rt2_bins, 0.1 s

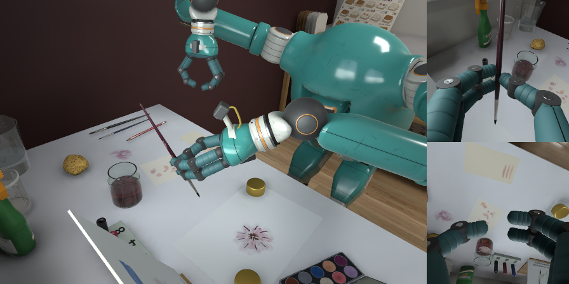R 464 -223 211, 12 5 -99, -42 91 0, 22, tips 0 -20 130, 12 19 130, -12 19 131. L 707 14 202, 61 -65 -45, -73 -68 1, 1, tips 0 10 145, 12 -9 146, -12 -9 146. Base. Camera 966 380 536, -57 -62 -54, -74 67 1

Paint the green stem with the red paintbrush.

0 128 128 128 128 128 128 210 128 128 128 128 128 128 128 128 128 125 144 123 133 133 130 255 128 128 128 128 128 128 128 128 128 128 128 128
